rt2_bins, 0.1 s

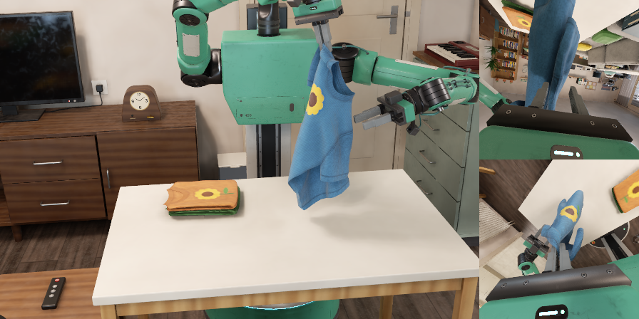R 577 124 1274, 2 23 -97, -45 -87 -21, 4. L 589 224 1080, 25 -93 -26, 97 26 -1, 43. Base. Camera 2009 -78 1586, -92 -2 -39, 0 100 -3

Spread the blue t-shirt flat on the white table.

0 128 128 128 128 128 128 240 129 125 127 128 128 128 156 128 128 128
